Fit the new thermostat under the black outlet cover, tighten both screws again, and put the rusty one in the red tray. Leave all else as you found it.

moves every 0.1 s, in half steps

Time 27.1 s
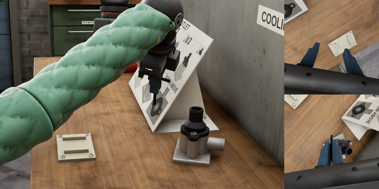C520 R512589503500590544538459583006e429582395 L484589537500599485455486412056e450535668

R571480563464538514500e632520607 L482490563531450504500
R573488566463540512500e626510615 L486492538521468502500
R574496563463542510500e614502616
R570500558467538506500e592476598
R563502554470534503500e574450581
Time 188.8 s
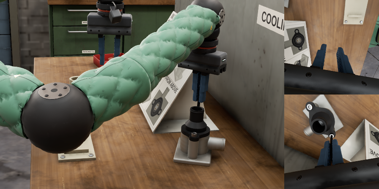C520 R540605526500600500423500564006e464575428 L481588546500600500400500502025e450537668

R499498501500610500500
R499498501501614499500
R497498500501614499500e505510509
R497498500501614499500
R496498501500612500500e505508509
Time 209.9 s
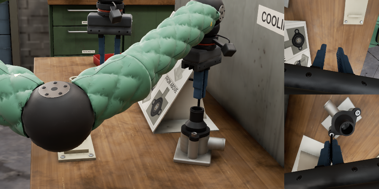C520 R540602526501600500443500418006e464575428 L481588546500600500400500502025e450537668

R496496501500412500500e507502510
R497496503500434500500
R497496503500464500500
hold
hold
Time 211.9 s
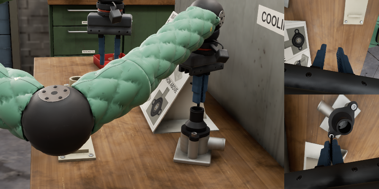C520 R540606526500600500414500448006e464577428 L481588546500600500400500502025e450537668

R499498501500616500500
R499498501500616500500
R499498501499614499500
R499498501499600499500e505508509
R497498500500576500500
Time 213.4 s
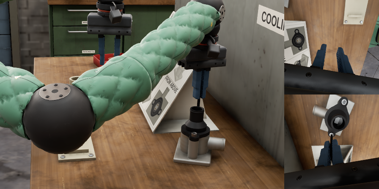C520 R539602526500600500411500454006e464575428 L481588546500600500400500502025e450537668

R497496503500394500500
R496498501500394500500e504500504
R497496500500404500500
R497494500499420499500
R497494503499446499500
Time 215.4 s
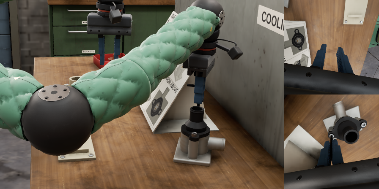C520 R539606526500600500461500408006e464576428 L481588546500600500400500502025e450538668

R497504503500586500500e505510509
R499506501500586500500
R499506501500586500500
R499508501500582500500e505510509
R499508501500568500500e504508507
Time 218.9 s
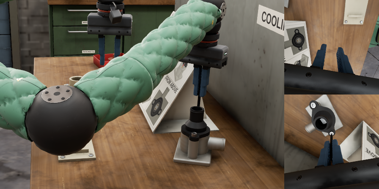C520 R540599526500600500415500552006e465577430 L482589546500600500400500502025e450538668

R478426488510542499500e487450477
R458438468518550502500e465474450 L497496497497500500500
R438462453528550504500e440504425 L504492475484500501500e507528496
R426490443535544506500e418522407 L513492452470500500500e511548498
R423504440538540509500e401518401 L523484439462500500500
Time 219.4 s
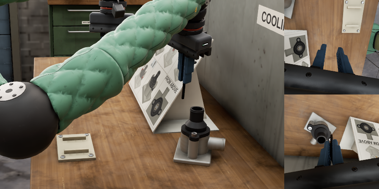C520 R527589515501598521443484580006e452570413 L483587539499599487400500502025e451541668

R422512441538538512500e394516405 L521490437459500500500
R420510443539538513500 L521484437455500501500
R420510443539538516500 L518484437455500501500
R419512441539538519500 L520482436456500499500
R422512441539534522500 L522486432456498499500
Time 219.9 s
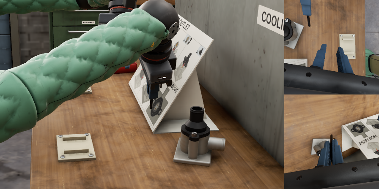C520 R507593500502585552476450583006e419570388 L490584522499587450400500502025e453558668

R426512446536530521500 L521496422457498501500
R434512452533528521500 L518510416460500501500
R448510464526522517500 L512526418470500500500
R463506474519514512500 L507538431483500499500
R478500488 L501538448492500500500
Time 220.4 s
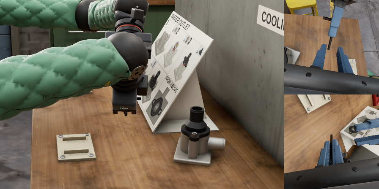C520 R493596490502571570501430571006e392562377 L494590502498572430400499502025e456577658

R492498497503502503500 L497528467
L495512486
hold
hold
hold
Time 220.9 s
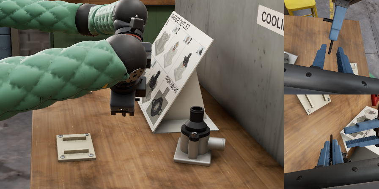C520 R493596490501571571501429571006e390562377 L493593498498571429400499502025e456580655

R497496500 L498516483
L497534464
L496536463
L498524474
L496510487
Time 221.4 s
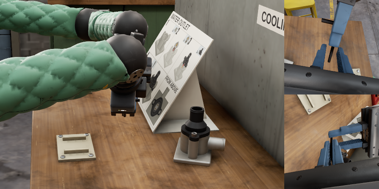C520 R493596489501571571501429571006e390562377 L493600491498571430400499502025e457583649

hold
hold
L497496503500498500474
hold
hold
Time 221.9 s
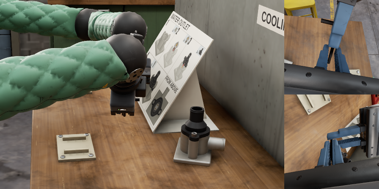C520 R493596490501571571501429571006e390562377 L493600491499571430400499501007e457583649

hold
hold
hold
hold
hold
R497496503500500500518
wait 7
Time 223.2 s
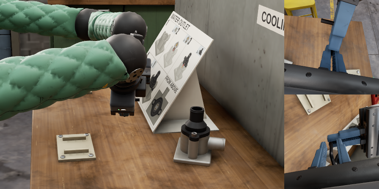C520 R493596490501571571501429571024e390562377 L493600491499571430400499501006e457583649

R497468470497500500500
R496442439494500500500
R494438419480500499500
R495454418467500500500 L491498505503500500500
R498470423457500501500 L474512521515498502500
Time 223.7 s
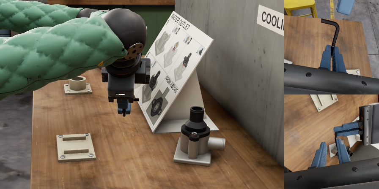C520 R493586475502579561501439579024e385559376 L493600491499571430400499501006e457583649

R499480431453500502540 L451526542531494504500
R497486438453500502540 L435532554539492505500
R496486436453500499540 L427536559545490505500
R496484436453500499540 L425536560548490505500
R496484436453500502540 L425536560548490505500
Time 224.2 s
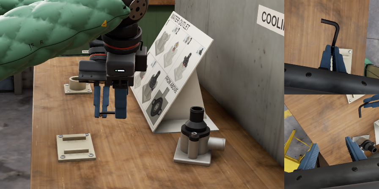C520 R492582457501597525502475597064e389560376 L477609504500591458400496492006e458567652

R498484442456500502540 L425536563548488505500
R499486452463500501532 L426538562547488504500
R497490470477500499500 L431548558545490502500
L441560548537492502500
R497496500497500500500 L463564531523494501500e504500469
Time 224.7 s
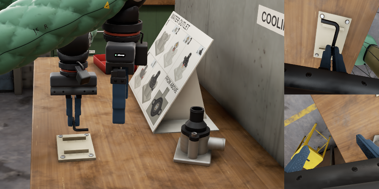C520 R492580446500600500502500600110e393561377 L460622519500600495402499482006e458554647

R498496504 L484558515511496501500e505520479
L494544505e505528485
L496528501e503520489
L496514501e502512490
Le502512493
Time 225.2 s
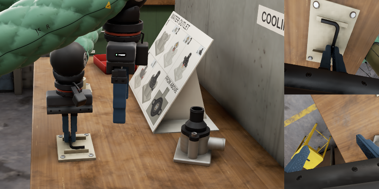C520 R492580446500600500502500600110e393561378 L458633521500600500402500480006e458557645

L497500500
hold
hold
hold
R499498501
hold
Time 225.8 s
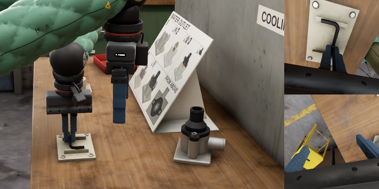C520 R492580446500600500502500600110e393561378 L458633520500600500402500480006e458557645

R499498501
hold
hold
hold
L499498501
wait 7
L499496501500500500518
hold
hold
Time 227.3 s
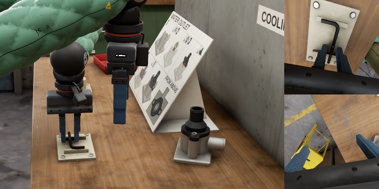C520 R493580446500600500502500600110e393561378 L458633520500600501402500480024e458557645

L496498501
hold
hold
L499492501
L499464501
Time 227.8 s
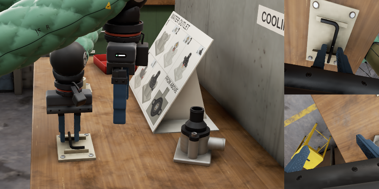C520 R493580446500600500502500600110e393561378 L458632520500600501402500480024e458557645

L499430501499500499540
L496404501499500499540
L496396501500500500540
L497406500501500501540
L499426501500500500540
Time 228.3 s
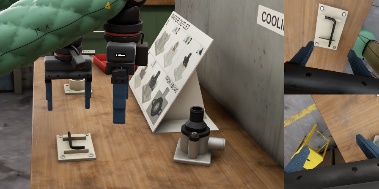C520 R492580446500600500502500600110e393561378 L458609520500600500402500480090e457546646

L499460501500500500530
L499482501
hold
hold
hold
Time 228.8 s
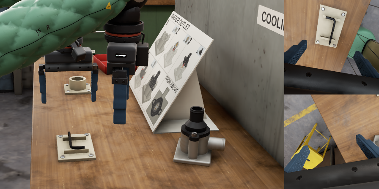C520 R493580446500600500502500600110e393561378 L458606520500600500402500480110e457543646

hold
hold
hold
hold
hold
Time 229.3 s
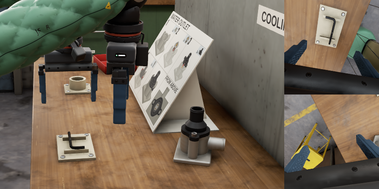C520 R492580446500600500502500600110e393561378 L458606520500600500402500480110e457543646

done
